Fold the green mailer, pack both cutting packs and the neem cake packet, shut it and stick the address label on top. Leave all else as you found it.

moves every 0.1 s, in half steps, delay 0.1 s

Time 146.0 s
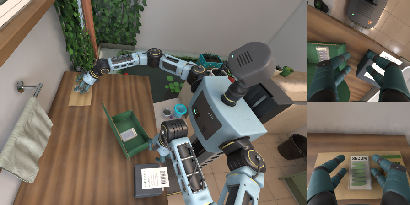C550 R416678415432572489484500599061t518461631i519539631m481539631r481461631e526627445 L533655311496600506557507418037t519527631i519473631m481473631r481526631e566614239

hold
Rt500505500m500495500
Rt500505500i500495500m500495500r500505500
Rt500505500i500495500m500495500r500505500
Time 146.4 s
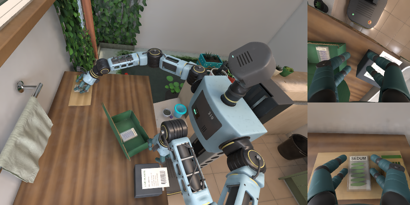C550 R416678415432572489484500599052t518466631i519534631m481535631r481465631e526627444 L533655311496600506557507418037t519527631i519473631m481473631r481526631e566614239

Rt500502500
Rt500504499i500492499m500491499r500509499
Rt500504498i500492498m500490498r500510498
Rt500504499m500490498r500510498
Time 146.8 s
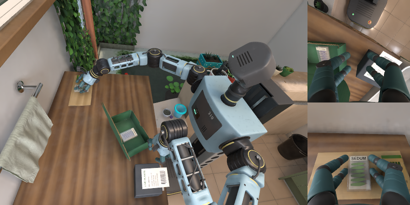C550 R416678415432572489484500599042t518470631i519528631m481534631r481466631e526627444 L533655311496600506557507418037t519527631i519473631m481473631r481526631e566614239

hold
Rt500498501i500505501m500496500r500504500
Rt500497501m500495500r500505500
Rm500494500
Rm500493500r500507500
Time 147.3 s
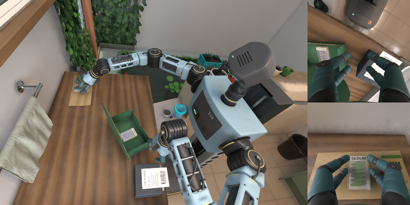C550 R416678415432572489484500599039t518472631i519527630m481534631r481466631e526627444 L533655311496600506557507418037t519527631i519473631m481473631r481526631e566614239

Rm500492499
R504494499m500492499r500508499
R508476500m500491499r500509499
R517454498m500490499r500510499
R533440483503494494500
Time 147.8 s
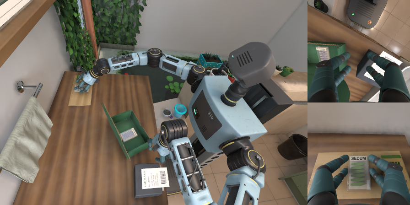C550 R416677415432572489483500599043t518470631i519529631m481534632r481466632e527627445 L533655311496600506557507418037t519527631i519473631m481473631r481526631e566614239

R552438462506486489500m500489498r500511498
R580442439509478480500m500488498r500512498e512466522
R604446424511474476500e516466523
R626448417509474475500m500487498r500513498e525464529
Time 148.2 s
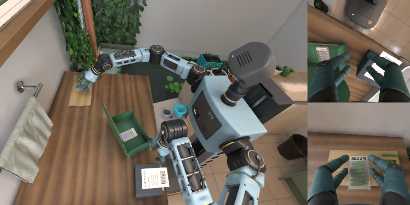C550 R423669410436575487478498598043t518470631i519529631m481533632r481467632e529623449 L533655311496600506557507418037t519527631i519473631m481473631r481526631e566614239

R638448419509476478500
R645448421506478480500m500486497r500514497
R648448424505480482500m500485497r500515497
R649450425505480485500
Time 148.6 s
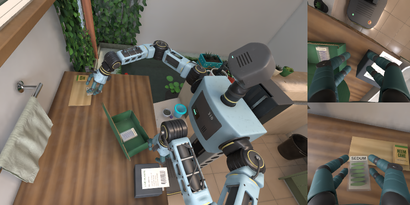C550 R443661397447583483465497594043t518470631i519529631m481533632r481467632e533618454 L533655311496600506557507418037t519527631i519473631m481473631r481526631e566614239

R649452425503482486500m500484497r500516497
R649456422502482490500
R647462417499484493500m500483496r500517496e506480503
R641472408497486497500m500482496e497480497
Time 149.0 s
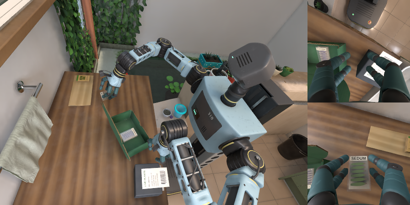C550 R466653385454586480456498590043t518470631i519529631m481533631r481467632e537616457 L533655311496600506557507418037t519527631i519473631m481473631r481526631e566615239

R635484398496488501500r500518496e484480483
R615506383493488507500m500481496r500519496e464490459
R593526368490490512500e447496435
R565544362488492514500r500520495e436502417
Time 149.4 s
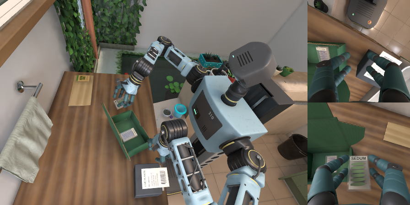C550 R486650370455585475450499587043t518470631i519529631m481533631r481467631e535613455 L533655311496600505557507418037t519527631i519473631m481473631r481526631e566614239

R545554364488494514500m500480495
R537548382491494511500m500479495r500521495
R537534402494496508500r500521495
R530518436m500478495r500522495
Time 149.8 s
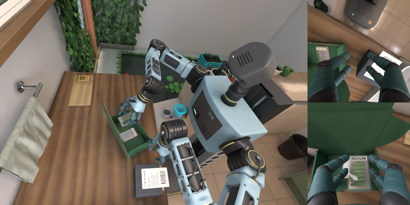C550 R494657349449581470448499585043t518470631i519529631m481533631r481467631e525613442 L533655311496600505557507418037t519527631i519473631m481473631r481526631e566614239

R519508465497498503500
Rm500477494r500523494
hold
Rm500476494r500524494
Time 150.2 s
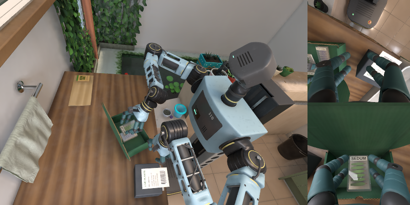C550 R498659341448579468447499585043t518470631i519529631m481533631r481467631e521614435 L533655311496600506557507418037t519527631i519473631m481473631r481526631e566614239

hold
Rm500475493r500525493
hold
Rm500474493r500526493
R501500504
Rr500527492
Rm500473492
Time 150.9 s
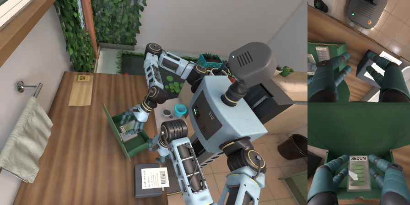C550 R498660341448579467446500584043t518470631i519529631m481533631r481467631e521615435 L533655311496600506557507418037t519527631i519473631m481473631r481526631e566614239

Rm500472492r500528492
hold
Rr500529492
Rm500471491
R501512501
R501538501m500470491r500530491
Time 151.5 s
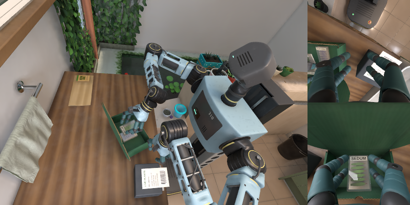C550 R498660341448579467446500584043t518470631i519529631m481533631r481468631e521615435 L533655311496600506557507418037t519527631i519473631m481473631r481526631e566614239

R501564501
R501580501m500469490r500531490e497534500
R501576501e497534497
R503562503m500468490r500532490e500534497
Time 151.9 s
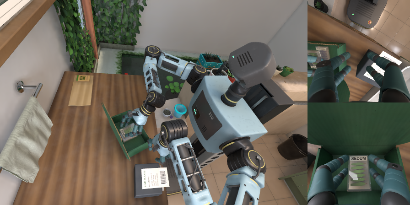C550 R497669341448579467446500584043t518470631i519529631m481532631r481468631e521619435 L533655311496600506557507418037t519527631i519473631m481473631r481526631e566614239

R504542502e500528500
Rr500533490e500518500
Rm500467489
Rr500533489
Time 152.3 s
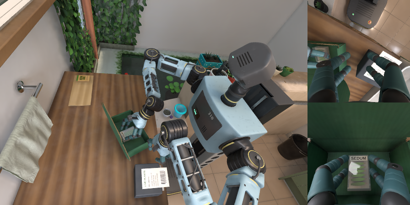C550 R498676341448579467446500584043t518470631i519529631m481533631r481468631e521623435 L533655311496600506557507418037t519527631i519473631m481473631r481526631e566614239

Rm500466489r500534489
hold
Rm500465488
Rt500487500i500513500m500477494r500523494
Rm500479494r500521495
Ri500512500m500481495r500519495
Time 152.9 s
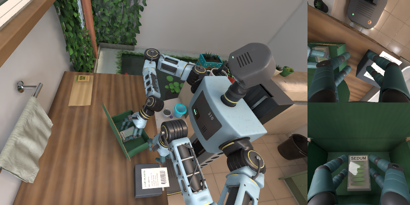C550 R498676341448579467446500584053t518465631i519534631m481533631r481468631e521623435 L533655311496600506557507418037t519527631i519473631m481473631r481526631e566614239

Rm500482496r500517496
Rm500484496r500515496
Rm500486497r500513497
Rm500488497r500512498
Rm500490498r500510499
Rm500491499r500508499
Rm500493499r500506499
Rm500495500r500504500
Rm500496500r500503500
Rm500498500r500501500
Rm500499500r500499500
Rm500501500r500498500
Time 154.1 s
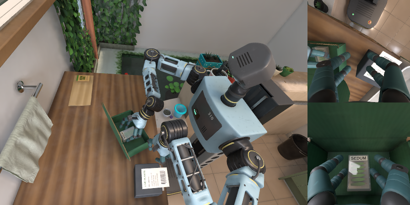C550 R498676341448579467446500584069t518458631i519543631m481534631r481465631e521623435 L533655311496600506557507418037t519527631i519473631m481473631r481526631e566614239

Rm500503500r500497500
Rm500504500r500496500
Rm500506500r500494500
Rm500506500r500494500
Rm500505500
hold
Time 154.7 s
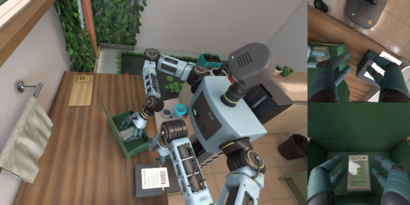C550 R498676341448579467446500584069t518458631i519543631m481540631r481459631e521623435 L533655311496600506557507418037t519527631i519473631m481473631r481526631e566614239

hold
R501486501
R501462501
R506440503
R513428507
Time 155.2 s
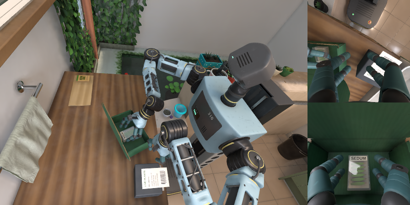C550 R498675341448579467446500584069t518458631i519543631m481542631r481458631e521623435 L533655311496600506557507418037t519527631i519473631m481473631r481526631e566614239

R517426512
R516426517499502501500
R498436532499504501500
R466454557499506501500e530482555
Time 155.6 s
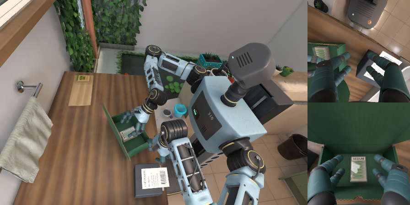C550 R499663343448579467446500584069t518458631i519543631m481542631r481458631e522618437 L533655311496600506557507418037t519527631i519473631m481473631r481526631e566614239

R432472583497508503500i500499500e546492581
R406486605497510503500
R395498621497510506500
R391504630497512506500
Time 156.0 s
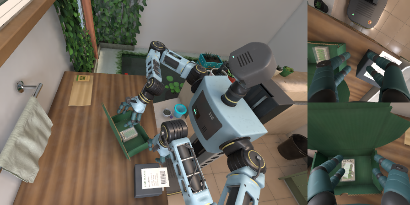C550 R491657353446578468450501586068t518457631i519542631m481542631r481458631e528616447 L533655311496600506557507418037t519527631i519473631m481473631r481526631e566614239

R391506633498512507500t500501500m500499500r500501500
R394508633497514508500
R396510634497516508500
R397514636497518511500
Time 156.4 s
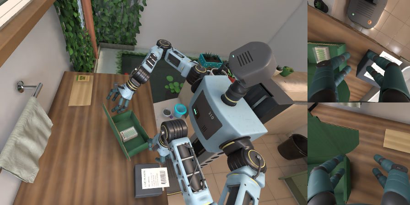C550 R474658374442576470455501589068t518458631i519542631m481542631r481458631e539619460 L533655311496600506557507418037t519527631i519473631m481473631r481526631e566614239

R397516636497520511500e537506531
R396518634497520511500e525506521
R394520633498520513500e515506510
R393522628497520514500e503506503
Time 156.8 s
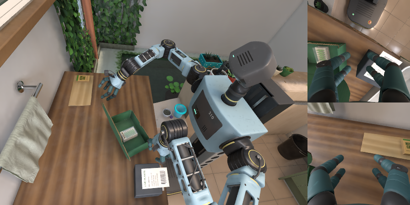C550 R457661395435572474464501593067t518458631i519542631m481542631r481458631e546621465 L533655311496600506557507418037t519527631i519473631m481473631r481526631e566614239

R390526625497522514500t500501500i500499500r500501500
R387526623497522514500
R388528617500520514500
R389528610498518513500
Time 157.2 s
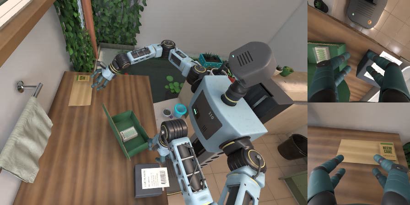C550 R440665416428567480474501597066t518459631i519542631m481541631r481459631e546622465 L533655311496600506557507418037t519527631i519473631m481473631r481526631e566614239

R399522600500514511500
R414518587500512508500
R437510565
R462504536
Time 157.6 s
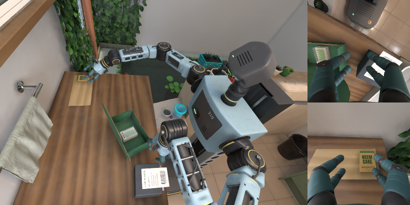C550 R423669433424563486481500598066t518459631i519541631m481541631r481459631e539624460 L533655311496600505557507418037t519527631i519473631m481473631r481526631e566614239

R483500514500504503500
R496498501
hold
hold
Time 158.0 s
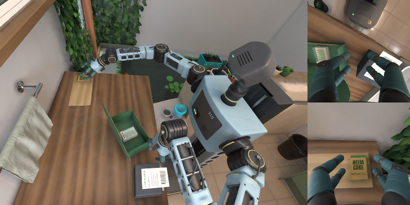C550 R418670438422562487484500599066t518459631i519541631m481541631r481459631e536626457 L533655311496600505557507418037t519527631i519473631m481473631r481526631e566614239

hold
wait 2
R503496494
hold
hold
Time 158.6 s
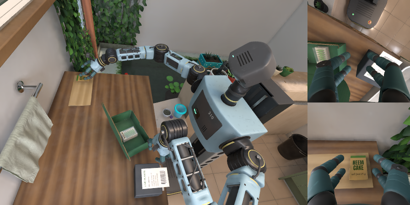C550 R418670438422562488484500599066t518459631i519541631m481541631r481459631e536626457 L533655311496600505557507418037t519527631i519473631m481473631r481526631e566614239

hold
hold
R497514497t500503500i500496500m500496500r500504500
R492528494t500507500i500490500m500490500r500510500
R482540492t500502500i500496500m500496500r500504500e477512472
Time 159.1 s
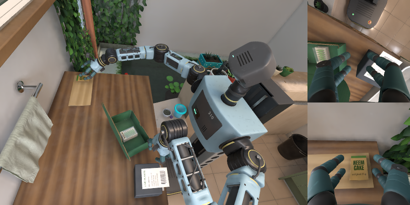C550 R418670438422562488484500599065t518460631i519541631m481541631r481459631e536626457 L533655311496600505557507418037t519527631i519473631m481473631r481526631e566614239

R476540492t500499500i500501500m500501500r500499500
R478532494
R483520497r500496500
R492512497
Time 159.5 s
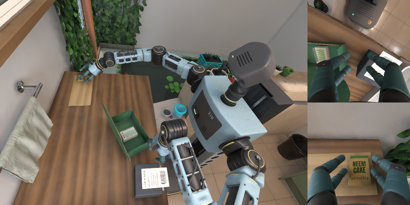C550 R414676437422562487484500599060t518461631i519538631m481538631r481463631e532628453 L533655311496600505557507418037t519527631i519473631m481473631r481526631e566614239

hold
hold
Rt500505500i500495500m500495500r500505500
hold
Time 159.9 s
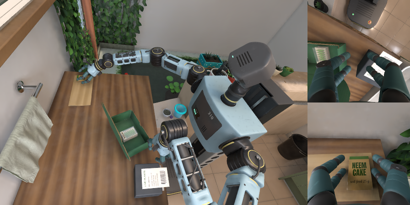C550 R413678437422562487484500599062t518461631i519539631m481539631r481461631e531629451 L533655311496600505557507418037t519527631i519473631m481473631r481526631e566614239

Rt500505500i500495500m500495500r500505500
Rt500505500i500495500m500495500r500505500
Rt500505500i500495500m500495500r500505500
Rt500501500i500499500m500499500r500501500
